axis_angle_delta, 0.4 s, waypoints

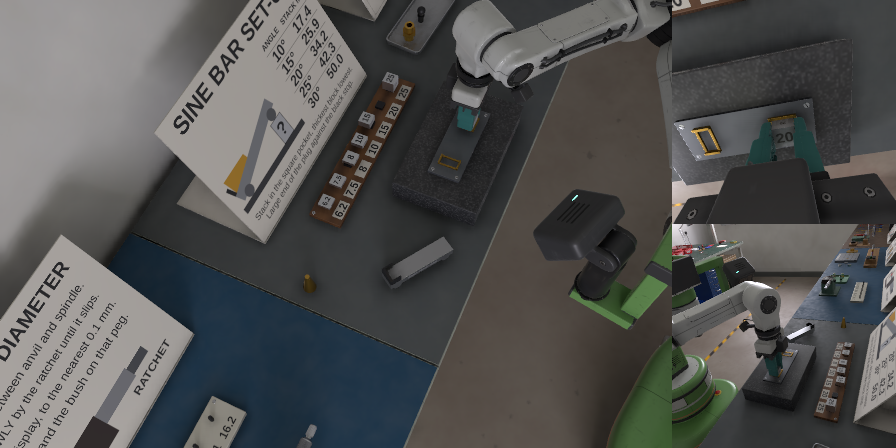R 774 -29 77, 0 0 -100, 17 -98 0, 23. Camera 455 697 1175, 32 -33 -89, -81 -58 -7

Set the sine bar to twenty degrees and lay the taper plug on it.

position: 0.0 0.0 0.3; rotation: 1.00 0.05 -0.04 0.1; gripper: 3.6
